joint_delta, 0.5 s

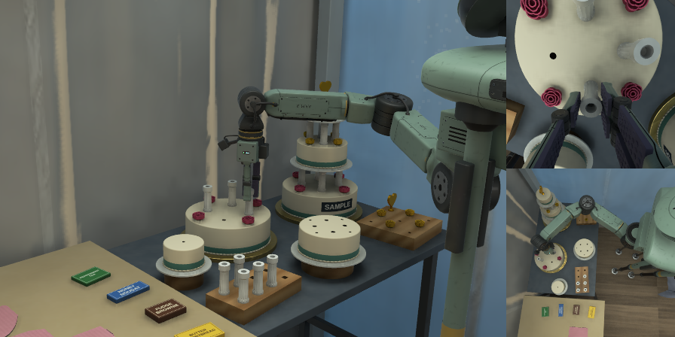R joints 23 102 -88 86 -78 93 19, 753 207 150, 0 1 -100, 70 -71 0, 26. Torso joints 612. Base. Camera -648 1083 727, 81 -51 -30, -53 -85 2

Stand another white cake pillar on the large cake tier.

R499504504497504504499512
